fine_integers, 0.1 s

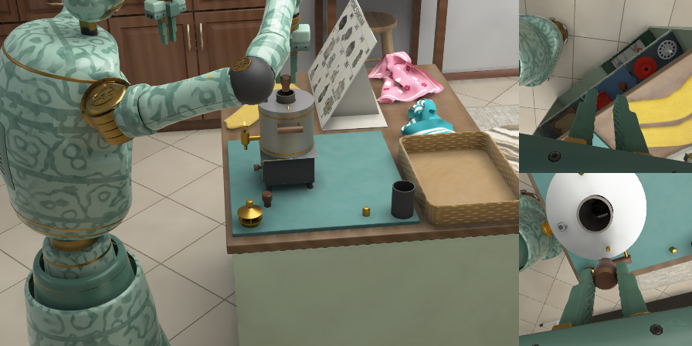R 513 -215 319, 0 1 -100, 90 -44 -1, 24. L 402 330 257, -1 0 -100, 95 32 -1, 19. Base. Camera -177 -1683 1024, 33 79 -51, 91 -41 -4
51326,-21541,31888,-26493,-16613,-64,2418,40170,32986,25700,-18345,-25423,55,1916,0,0,0

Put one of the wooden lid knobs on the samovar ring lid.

51839,-21528,31245,-25702,-17918,-125,0,40180,32975,25702,-18346,-25428,63,1916,1,3,0
